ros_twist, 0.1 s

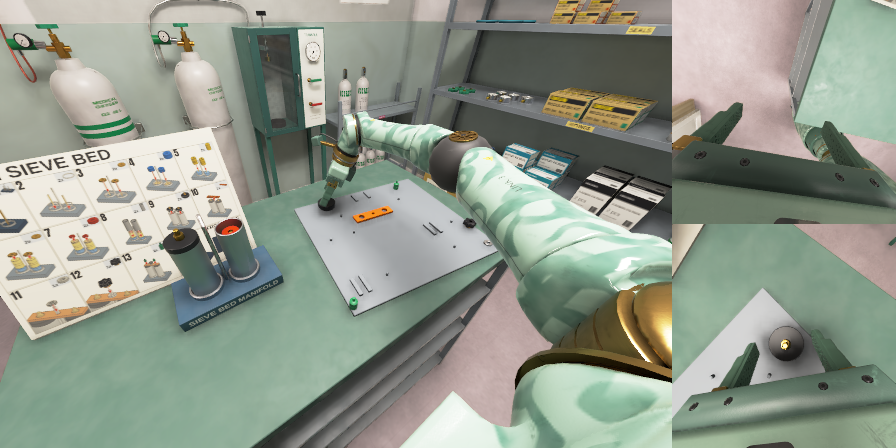R 687 -370 57, 25 29 -92, 75 -66 0, 74. L 409 407 232, 0 0 -100, 0 -100 0, 110. Base. Head -34 40. Camera 162 -48 459, 63 -43 -65, -56 -83 0

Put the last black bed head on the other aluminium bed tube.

right_twist: {linear: {x: 0.005, y: -0.007, z: -0.061}, angular: {x: 0.00, y: 0.00, z: 0.00}}
right_gripper: {position: 0.074}
left_twist: {linear: {x: 0.000, y: 0.000, z: 0.000}, angular: {x: 0.00, y: 0.00, z: 0.00}}
left_gripper: {position: 0.110}
cmd_vel: {linear: {x: 0.000, y: 0.000}, angular: {z: 0.00}}
head: {pan: 0.00, tilt: 0.00}
